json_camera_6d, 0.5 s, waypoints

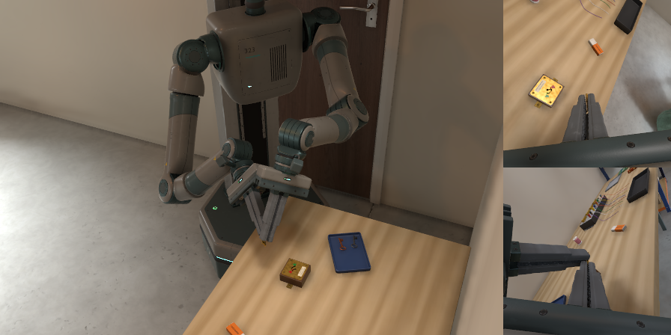R 30 157 1300, 28 78 -56, -60 60 53, 2. L 38 168 1268, -27 96 10, -92 -23 -32, 5. Camera 1026, -7 -78 -62
{"right": {"position": [0.030, 0.157, 1.300], "rotation": [-0.749, -0.194, -0.634, -0.603, 0.596, 0.530], "gripper": 0.002}, "left": {"position": [0.038, 0.168, 1.268], "rotation": [0.284, 0.183, -0.941, -0.919, -0.227, -0.322], "gripper": 0.005}}

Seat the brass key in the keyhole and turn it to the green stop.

{"right": {"position": [0.031, 0.157, 1.300], "rotation": [-0.749, -0.196, -0.633, -0.604, 0.595, 0.530], "gripper": 0.000}, "left": {"position": [0.044, 0.155, 1.263], "rotation": [0.284, 0.183, -0.941, -0.920, -0.226, -0.321], "gripper": 0.015}}
